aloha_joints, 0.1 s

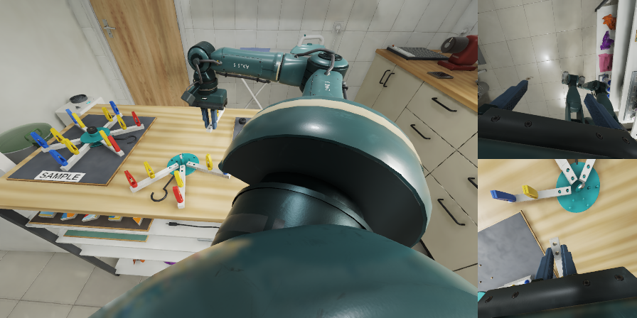R joints 68 89 -65 101 -90 93 -91, 372 -500 112, 1 0 -100, 98 20 1, 15. L joints 126 85 -111 136 -77 98 -129, 292 319 165, 0 0 -100, 0 -100 0, 110. Torso joints 409. Base. Head -65 45. Camera 64 -74 460, 30 -64 -70, -90 -43 0
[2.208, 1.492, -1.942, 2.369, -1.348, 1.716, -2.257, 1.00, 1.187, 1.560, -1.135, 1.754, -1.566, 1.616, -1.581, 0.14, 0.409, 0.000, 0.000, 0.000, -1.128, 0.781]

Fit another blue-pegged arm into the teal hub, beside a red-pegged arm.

[2.208, 1.493, -1.942, 2.369, -1.347, 1.716, -2.257, 1.00, 1.182, 1.471, -1.121, 1.757, -1.600, 1.630, -1.830, 0.00, 0.409, 0.000, 0.000, 0.000, -1.128, 0.781]
